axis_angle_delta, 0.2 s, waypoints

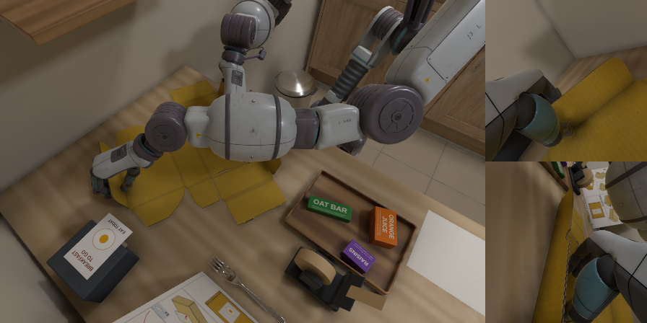R 635 -65 803, 44 -13 -89, 36 93 4, 58, tips 18 21 153, 28 97 153, 6 101 154. L 974 -3 807, 26 -2 -97, -94 24 -25, 0, tips 22 -52 152, 30 -75 153, 6 -70 154. Base. Camera 874 419 1381, -30 -46 -84, -84 55 0

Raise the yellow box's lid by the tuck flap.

right position: 0.3 -0.4 -1.9; rotation: -0.78 0.61 -0.17 2.1; gripper: 6.4; thumb: 0.3 -0.4 0.1; index: 0.1 0.3 0.2; middle: 0.0 -0.1 0.0
left position: 0.2 0.0 -0.2; rotation: -0.44 0.81 0.39 0.1; thumb: 0.2 -1.3 -0.5; index: 0.0 0.3 -0.1; middle: 0.0 0.6 -0.3
base: 0.0 0.0 0.0
